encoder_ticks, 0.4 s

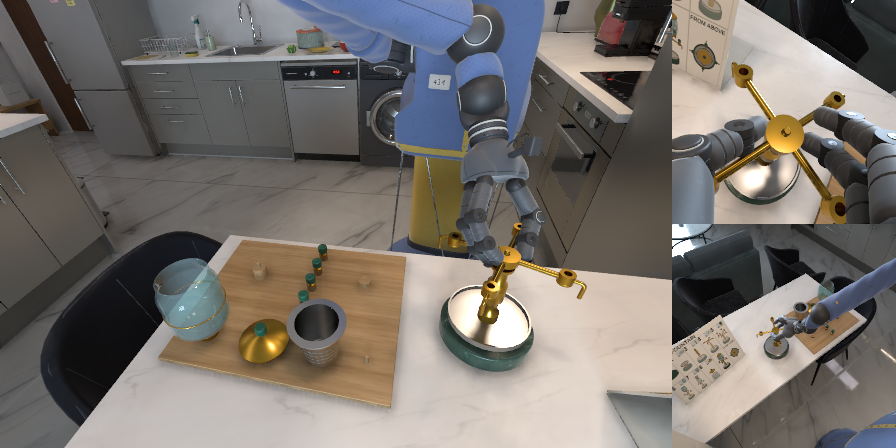R joints 118 15 -110 114 -53 -26 -126, 801 170 987, 66 32 -68, 60 -77 21, 39, tips 0 -28 177, 15 38 178, -15 27 180. Torso joints 546. Base. Camera 1258 102 1343, -72 -36 -59, -40 92 -7
3385,2216,798,3344,1439,1756,619,39,0,-28,177,15,38,178,-15,27,180,546,0,0,2048

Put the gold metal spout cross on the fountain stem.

3378,2214,794,3346,1442,1747,619,24,0,-22,176,15,38,178,-15,17,177,546,0,0,2048
